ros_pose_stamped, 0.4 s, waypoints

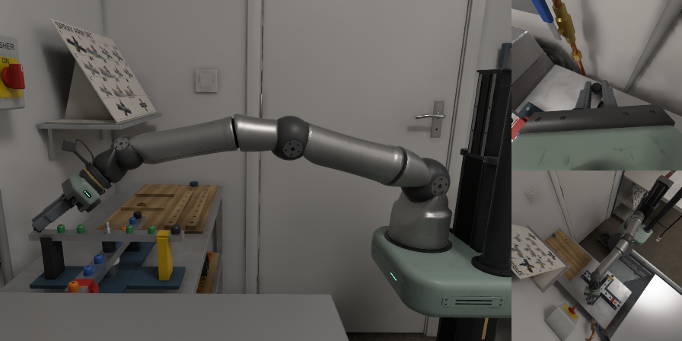R 911 189 128, 70 42 -58, 51 -86 0, 18. Base. Camera 478 889 403, -1 -97 -23, -100 1 1
pose: {position: {x: 0.9111, y: 0.1885, z: 0.1277}, orientation: {x: -0.857, y: -0.233, z: -0.442, w: 0.123}}
gripper: {position: 0.0184}
base: {forward: 0.0000, left: 0.0000, turn_left: 0.000}

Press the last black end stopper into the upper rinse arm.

pose: {position: {x: 0.9112, y: 0.1877, z: 0.1077}, orientation: {x: -0.865, y: -0.234, z: -0.428, w: 0.122}}
gripper: {position: 0.0003}
base: {forward: 0.0000, left: -0.0002, turn_left: 0.000}
